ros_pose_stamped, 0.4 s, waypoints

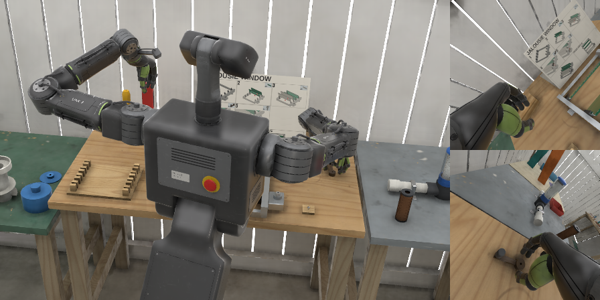R 609 -246 27, 0 0 -100, 15 -99 0, 35, tips 15 22 124, 24 72 125, 6 72 126, -10 40 66, -22 39 60. L 420 395 301, 0 0 -100, -100 0 0, 26, tips 15 -26 125, 21 -67 125, 4 -67 125, -13 -68 122, -28 -70 109. Base. Camera -1128 -482 1134, 80 30 -52, 37 -93 3
right_pose: {position: {x: 0.6090, y: -0.2465, z: 0.0273}, orientation: {x: -0.997, y: -0.076, z: -0.001, w: 0.002}}
right_gripper: {position: 0.0352}
right_thumb: {thumb_x: 0.0154, thumb_y: 0.0219, thumb_z: 0.1240}
right_index: {index_x: 0.0235, index_y: 0.0719, index_z: 0.1251}
right_middle: {middle_x: 0.0062, middle_y: 0.0724, middle_z: 0.1256}
right_ring: {ring_x: -0.0101, ring_y: 0.0405, ring_z: 0.0660}
right_little: {little_x: -0.0216, little_y: 0.0392, little_z: 0.0598}
left_pose: {position: {x: 0.4202, y: 0.3953, z: 0.3010}, orientation: {x: -0.706, y: 0.708, z: 0.003, w: 0.000}}
left_gripper: {position: 0.0260}
left_thumb: {thumb_x: 0.0150, thumb_y: -0.0262, thumb_z: 0.1247}
left_index: {index_x: 0.0213, index_y: -0.0675, index_z: 0.1253}
left_middle: {middle_x: 0.0037, middle_y: -0.0670, middle_z: 0.1251}
left_ring: {ring_x: -0.0130, ring_y: -0.0679, ring_z: 0.1217}
left_little: {little_x: -0.0277, little_y: -0.0696, little_z: 0.1095}
base: {forward: 0.0000, left: 0.0000, turn_left: 0.000}

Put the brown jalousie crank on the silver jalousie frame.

right_pose: {position: {x: 0.6085, y: -0.2456, z: 0.0106}, orientation: {x: -0.997, y: -0.077, z: -0.001, w: 0.002}}
right_gripper: {position: 0.0357}
right_thumb: {thumb_x: 0.0155, thumb_y: 0.0214, thumb_z: 0.1241}
right_index: {index_x: 0.0237, index_y: 0.0728, index_z: 0.1249}
right_middle: {middle_x: 0.0062, middle_y: 0.0726, middle_z: 0.1257}
right_ring: {ring_x: -0.0101, ring_y: 0.0404, ring_z: 0.0661}
right_little: {little_x: -0.0213, little_y: 0.0393, little_z: 0.0599}
left_pose: {position: {x: 0.4200, y: 0.3953, z: 0.3011}, orientation: {x: -0.706, y: 0.708, z: 0.003, w: 0.000}}
left_gripper: {position: 0.0259}
left_thumb: {thumb_x: 0.0151, thumb_y: -0.0260, thumb_z: 0.1247}
left_little: {little_x: -0.0277, little_y: -0.0698, little_z: 0.1095}
base: {forward: -0.0002, left: 0.0001, turn_left: 0.000}
